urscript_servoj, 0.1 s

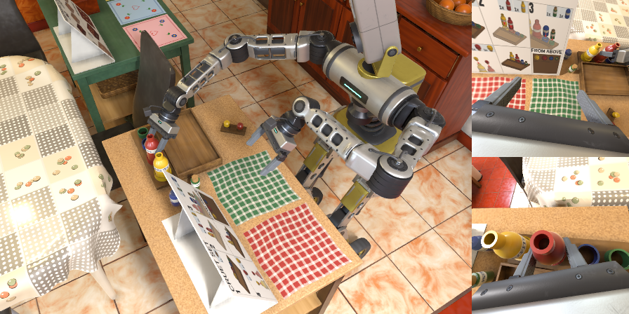R joints 80 47 -93 60 87 -37 4, 674 -352 82, 63 13 -77, 19 -98 0, 50. L joints 105 23 -92 114 -115 79 -100, 468 -4 255, 62 -17 -77, -26 -97 0, 110. Torso joints 373. Base. Camera 933 584 1181, -34 -52 -78, -84 55 0
servoj([1.3878, 0.8124, -1.6247, 1.0430, 1.5132, -0.6474, 0.0657]) # right
rq_move(138) # right
servoj([1.8294, 0.3993, -1.5980, 1.9884, -2.0058, 1.3874, -1.7472]) # left
rq_move(0) # left
set_torso([0.373])
set_base([0.000, 0.000, 0.0000])

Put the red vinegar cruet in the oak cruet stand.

servoj([1.3610, 0.8016, -1.6197, 1.0233, 1.5139, -0.6246, 0.0538]) # right
rq_move(161) # right
servoj([1.8295, 0.3993, -1.5980, 1.9892, -2.0059, 1.3877, -1.7466]) # left
set_base([0.000, 0.000, 0.0001])
